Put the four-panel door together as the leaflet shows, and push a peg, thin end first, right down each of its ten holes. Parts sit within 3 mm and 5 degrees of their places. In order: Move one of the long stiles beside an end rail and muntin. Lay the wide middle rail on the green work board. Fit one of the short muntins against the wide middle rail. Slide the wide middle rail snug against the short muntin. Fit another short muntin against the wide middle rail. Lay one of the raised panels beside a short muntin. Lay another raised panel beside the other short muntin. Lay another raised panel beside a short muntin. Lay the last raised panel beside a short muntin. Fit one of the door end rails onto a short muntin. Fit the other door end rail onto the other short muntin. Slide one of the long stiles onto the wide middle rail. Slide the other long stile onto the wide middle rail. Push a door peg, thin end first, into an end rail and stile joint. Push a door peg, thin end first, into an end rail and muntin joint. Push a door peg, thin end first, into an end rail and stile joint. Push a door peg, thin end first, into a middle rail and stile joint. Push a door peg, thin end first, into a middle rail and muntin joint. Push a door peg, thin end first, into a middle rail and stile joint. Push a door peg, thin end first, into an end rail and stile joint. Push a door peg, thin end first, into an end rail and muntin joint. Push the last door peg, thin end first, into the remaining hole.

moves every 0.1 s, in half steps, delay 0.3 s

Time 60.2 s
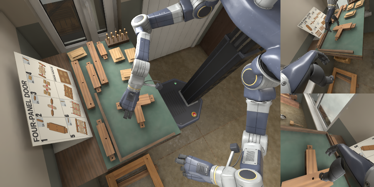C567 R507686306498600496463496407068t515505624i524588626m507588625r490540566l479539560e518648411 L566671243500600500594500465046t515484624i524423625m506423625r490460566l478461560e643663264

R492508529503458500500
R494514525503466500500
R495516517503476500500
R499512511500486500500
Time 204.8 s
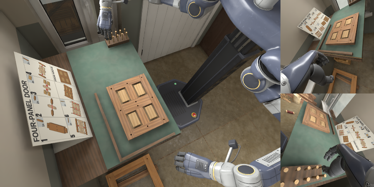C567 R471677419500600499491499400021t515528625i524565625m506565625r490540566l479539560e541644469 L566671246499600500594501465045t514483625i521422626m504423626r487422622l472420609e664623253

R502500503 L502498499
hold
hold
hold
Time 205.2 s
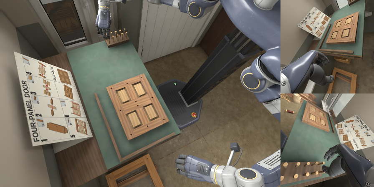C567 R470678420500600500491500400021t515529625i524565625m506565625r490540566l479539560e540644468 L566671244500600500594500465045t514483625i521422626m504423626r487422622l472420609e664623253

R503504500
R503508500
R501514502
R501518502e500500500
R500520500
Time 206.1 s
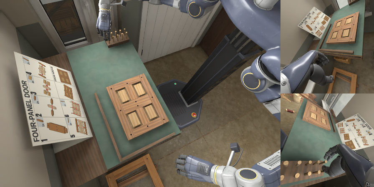C567 R470683421500600500491500400021t515529625i524565625m506565625r490540566l479539560e541645468 L566671244500600500594500465045t514483625i521422626m504423626r487422622l472420609e664623253

hold
Rt500505500i500497500m500496500
Rt500506500i500496500m500495500
Rt500506500i500496500m500495500
Rt500506500i500496500m500495500
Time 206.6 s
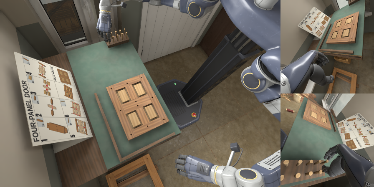C567 R470684421500600500491500400021t515529625i524565625m506565625r490540566l479539560e541646468 L566671244500600500594500465045t514483625i521422626m504423626r487422622l472420609e664623253

Rt500505500i500496500m500495500
Rt500505500i500496500m500495500
Rt500506500i500496500m500495500
Rt500501500i500495500m500495500
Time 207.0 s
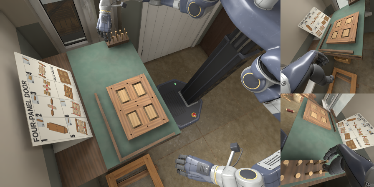C567 R470684421500600500491500400009t515535625i524560625m506559625r490540566l479539560e541646468 L566671244500600500594500465045t514483625i521422626m504423626r487422622l472420609e664623253

Rt500505498i499499499m500499499r500500499l500500499
R501500502t500506498i499499499r500500497l500500498
R501496502t501509498i499498499m500498499l501500497
R501474502i499496499m500496499r500500497
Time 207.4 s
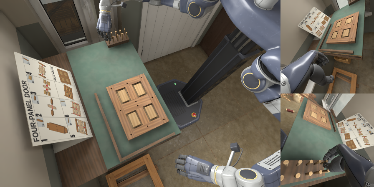C567 R470684421500600500491500400001t515539625i524557626m506554626r490540566l479539560e541646468 L566671244500600500594500465045t514483625i521422626m504423626r487422622l472420609e664623253

R503452495t500506499i499495499r500501497l501501498
R510450471500502500500
R516458443500504500500
R522472421500504500500e485492491
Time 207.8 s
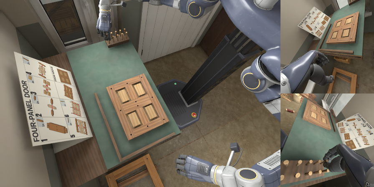C567 R470682421500600500491500400000t515541625i524558626m507554626r490540563l479539557e541645468 L566671244500600500594500465045t514483625i521422626m504423626r487422622l472420609e664623253

R525484409500506500500
R525488403500506500500
R527490402500506500500
R527490402500506500500e473496473
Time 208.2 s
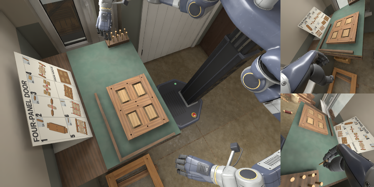C567 R472674412499600500489500401000t515541625i524557626m506552625r490541561l479540556e539643468 L566671244500600500594500465045t514483625i521422626m504423626r487422622l472420609e664623253

R528490404499506498500e469490471
R528492404497506500500t501506498m500499500l500500499
R526494405498506501500
R526496405500506500500
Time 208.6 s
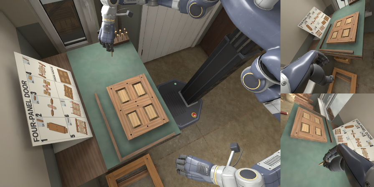C567 R477671390500600501484501401000t515541625i524557626m506552625r490541561l479540556e533643462 L566671244500600500594500465045t514483625i521422626m504423626r487422622l472420609e664623253

R525498403500506500500e464488449
R527500402498506501500e465484446
R528500404498506501500
R528498404498506501500
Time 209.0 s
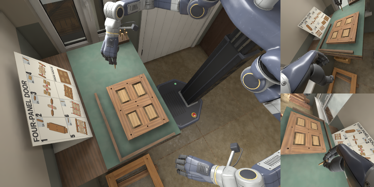C567 R484670365501600500479500402000t515541625i524557626m506552626r490541561l479540555e526642453 L566671244500600500594500465045t514483625i521422626m504423626r487422622l472420609e664623253

R525498403498506501500
R525498403500506500500e473482422
R526500405500508500500e478480421
R526500405498508501500e485484417
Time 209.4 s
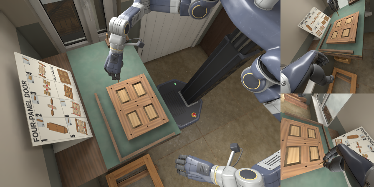C567 R489670346500600500475500403000t515541625i524557626m506552626r490541561l479540555e518639439 L566671244500600500594500465045t514483625i521422626m504423626r487422622l472420609e664623253

R526502405498506501500e491488412
R526504405498506501500e497488410
R526506405498506501500e503486411
R525506406498506501500
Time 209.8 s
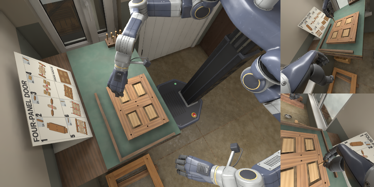C567 R495670321501600500469501405000t515541625i524557626m506552626r490541561l479540555e513635421 L566671243500600500594500465045t514483625i521422626m504423626r487422622l472420609e664623253

R525508406498506501500
R526508408498506501500
R526508410498506501500
R520510428498504501500
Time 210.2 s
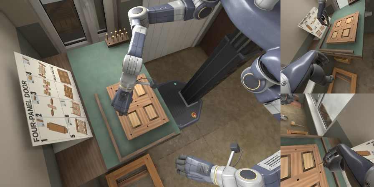C567 R500672298501600500465500406000t515541625i524557626m506552626r490541561l479540555e514632401 L566671243500600500594500465045t514483625i521422626m504423626r487422622l472420609e664623253

R514510450498504501500e525488444
R507506477e513492472
L501498504
hold
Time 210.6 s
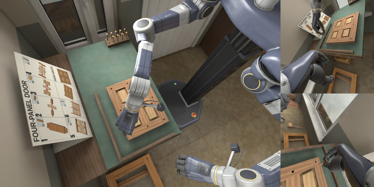C567 R505674279501600500461501408000t515541625i524557626m506552626r490541561l479540555e520631381 L566671243500600500594500465045t514483625i521422626m504423626r487422622l472420609e664623253

hold
hold
hold
Rt501505498i500497499m500499499l501499500
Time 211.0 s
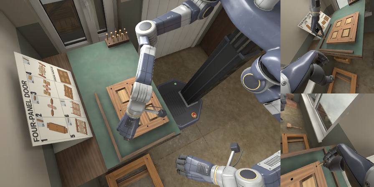C567 R506675275500600500460500408000t515541625i524557626m506552626r490541561l479540555e522630378 L566671244500600500594500465045t514483625i521422626m504423626r487422622l472420609e664623253

hold
R500498503
Rt501504499i499497499
Rl501499500
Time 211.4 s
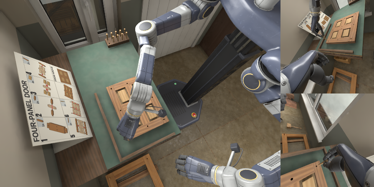C567 R506675275500600500460500408000t515541625i524557626m506552626r490541561l479540555e522630378 L566671243500600500594500465045t514483625i521422626m504423626r487422622l472420609e664623253

Ri499498499
hold
hold
hold
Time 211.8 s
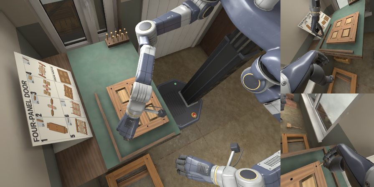C567 R506675275500600500460500408000t515541625i524558626m507552625r490541561l479539555e522630378 L566671243500600500594500465045t514483625i521422626m504423626r487422622l472420609e664623253

hold
R508502507
R513506507
R511510507
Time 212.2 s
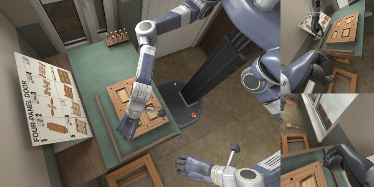C567 R506675275500600500460500408000t516541625i524558626m507552625r490541561l480538555e522630378 L566671243500600500594500465045t514483625i521422626m504423626r487422622l472420609e664623253

R505510503
R501512502
R502516503
R499522508493500498500
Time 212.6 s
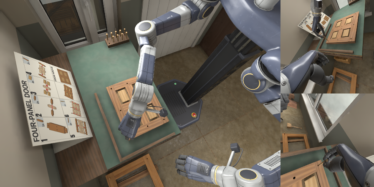C567 R508677276500600500460500408000t516541625i524558626m507552625r490541561l480538555e522631379 L566671244500600500594500465045t514483625i521422626m504423626r487422622l472420609e664623253

R496524514487500493500
R496520511488500494500
R499516506
R502510503500500500500
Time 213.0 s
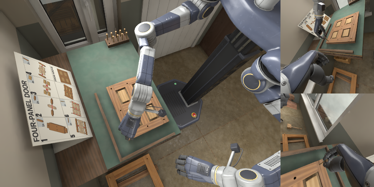C567 R507681276501600496460497408000t516541625i524558626m507552625r490541561l480538555e522634381 L566671243500600500594500465045t514483625i521422626m504423626r487422622l472420609e664623253

hold
hold
hold
Rt501503499i499498499
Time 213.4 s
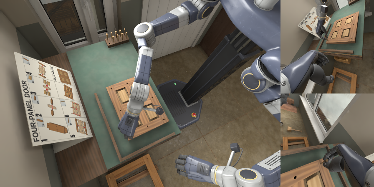C567 R507684277503600493460495408000t516541625i524558626m506552625r490541561l480538555e521638384 L566671243500600500594500465045t514483625i521422626m504423626r487422622l472420609e664623253

Rt500501500i500499500
Rt500499500i500501500m500501500
Rt500498500i500502500m500503500
Rt500497500i500503500m500504500
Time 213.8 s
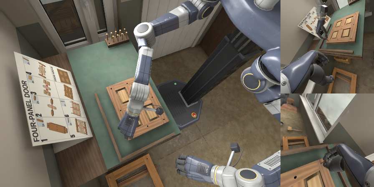C567 R507684277503600493460495408000t516541625i524559626m506552625r490541561l480538555e521638384 L566671244500600500594500465045t514483625i521422626m504423626r487422622l472420609e664623253

Rt500495500i500504500m500505500
Rt500489499i500509499m500511500r500500502l500500502
Ri499505499m500509500r500499503
Rt500494500i499501500r500499503
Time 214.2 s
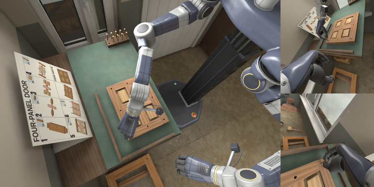C567 R507685277503600493460495408005t515539625i524561626m506555625r490541561l480538555e521638384 L566671243500600500594500465045t514483625i521422626m504423626r487422622l472420609e664623253

Rr500500502l500500502
R501496502i500498500r500500502
R501490502
R502484503l500501501
R501472504
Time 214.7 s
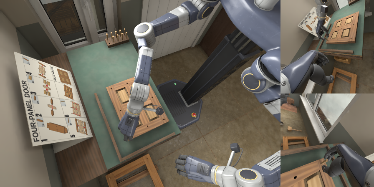C567 R507685277503600493460495408022t515529625i524566626m506565625r490540564l479538558e521638384 L566671243500600500594500465045t514483625i521422626m504423626r487422622l472420609e664623253

R499464508
R491464537500498500500e482486529
R484470569501496502500e473492562
R475480591501494502500e472502581
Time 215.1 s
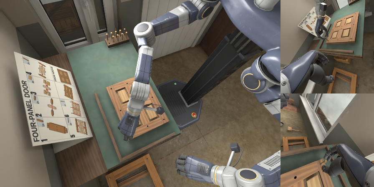C567 R507681277503600493460495408021t515529625i524565625m506565625r490540566l479539559e521636384 L566671243500600500594500465045t514483625i521422626m504423626r487422622l472420609e664623253

R473488601502494499500e479510589
R474490605502494499500e485512591
R475488604502494499500e493512590
R474490605503494500500e499510588
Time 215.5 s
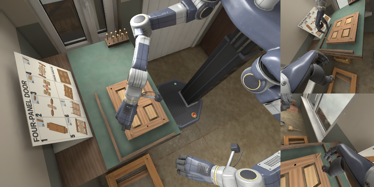C567 R504675290502600493463495407021t515529625i524565625m506565625r490540566l479539559e516635396 L566671243500600500594500465045t514483625i521422626m504423626r487422622l472420609e664623253

R473490604503492500500e505510586
R473494604503492500500e510510584
R473496604502494499500e516512582
R474498605502494499500e521512578
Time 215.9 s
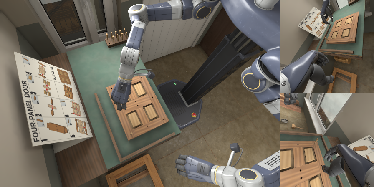C567 R498673313502600494467496406021t515529625i524565625m506565625r490540566l479539559e514637417 L566671243500600500594500465045t514483625i521422626m504423626r487422622l472420609e664623253

R473500604503494500500e526512574
R474500602503494500500e529510569
R474500602503494500500e531508565
R474498602501494502500e533510558
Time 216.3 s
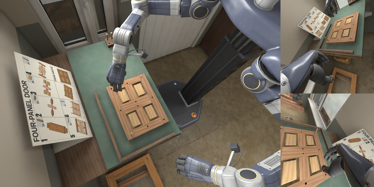C567 R492672336502600496472496404021t515529625i524565625m506565625r490540566l479539559e518640436 L566671244500600500594500465045t514483625i521422626m504423626r487422622l472420609e664623253

R474498602500494500500e533508551
R473500604502494499500e532502546
R473500604503494500500e530500540
R474500602503492500500e529502536
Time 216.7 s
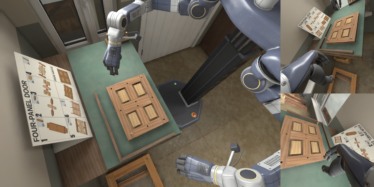C567 R485672358501600497476497403021t515529625i524565625m506565625r490540566l479539559e525643451 L566671244500600500594500465045t514483625i521422626m504423626r487422622l472420609e664623253

R473504601503494500500e526500533
R473506601501494502500e524496530
R474506602501494502500e523496525
R474508602503494500500e519494521
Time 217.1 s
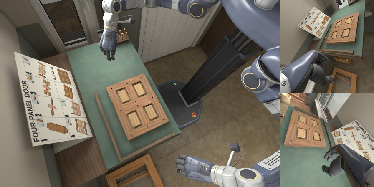C567 R479672381501600498481498402021t515529625i524565625m506565625r490540566l479539559e533644461 L566671244500600500594500465045t514483625i521422626m504423626r487422622l472420609e664623253

R473508601503494500500e511492514
R473506601501494502500e507488512
R475508597501494502500e503484510
R481518576503496500500
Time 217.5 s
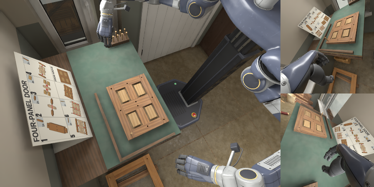C567 R473674404501600499486499401021t515529625i524565625m506565625r490540566l479539559e538643467 L566671244500600500594500465045t514483625i521422626m504423626r487422622l472420609e664623253

R489526550503496500500
R496526524
R501526507
R501524502
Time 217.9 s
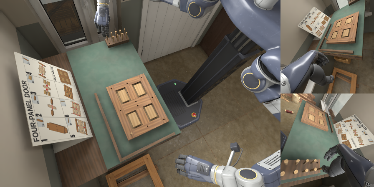C567 R468676424500600499490500401021t515529625i524565625m506565625r490540566l479539559e539641469 L566671244500600500594500465045t514483625i521422626m504423626r487422622l472420609e664623253

R500520500
R502512499
hold
R503500500
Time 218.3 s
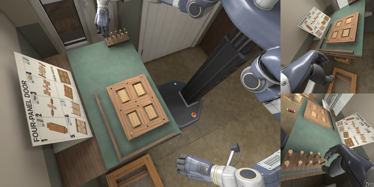C567 R467682428500600500491500400021t515529625i524565625m506565625r490540566l479539559e540643468 L566671244500600500594500465045t514483625i521422626m504423626r487422622l472420609e664623253

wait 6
R502500499
hold
hold
R501498502
Rt500506500i500495500m500495500
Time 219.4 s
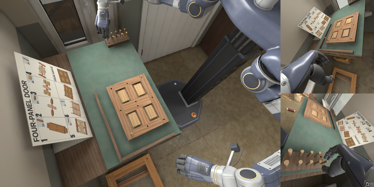C567 R467684427500600500491500400021t515529625i524565625m506565625r490540566l479539559e540644468 L566671244500600500594500465045t514483625i521422626m504423626r487422622l472420609e664623253

hold
Rt500506500i500495500m500495500
Rt500506500i500495500m500495500
Rt499505500i500495500m500495500
Rt499505500i500495500m500495500
Rt500506500i500495500m500495500
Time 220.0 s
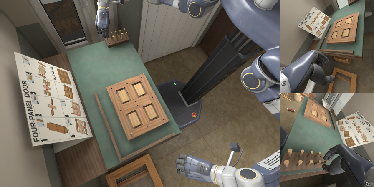C567 R467684427500600500491500400011t516534625i524560625m506560625r490540566l479539559e540644468 L566671244500600500594500465045t514483625i521422626m504423626r487422622l472420609e664623253

Rt500501499i500494500m500500499
Rt501507498i499498499m500498499r500500499
Rt501507497m499498498r500500498l500500498
R503486500t501509498i499499499m499495499r500500497
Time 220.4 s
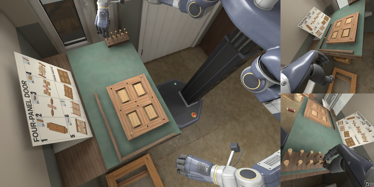C567 R467684427500600500491500400002t515538626i524555626m507556626r490540566l479539559e540644468 L566671244500600500594500465045t514483625i521422626m504423626r487422622l472420609e664623253

R503462500t500507498i499497499r500500497l500500497
R509448485500502500500e496476508
R520452458e501484507
R530466435500504500500m500497498r500501499l501501499e504502502
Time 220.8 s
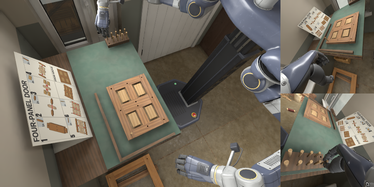C567 R467683427500600500491500400000t515540625i524555626m506556625r490540564l479539558e539643468 L566671244500600500594500465045t514483625i521422626m504423626r487422622l472420609e664623253

R538480416500506500500e504512499
R540488406500506500500e501514494
R544488404497506500500e495510491
R543488407497506500500
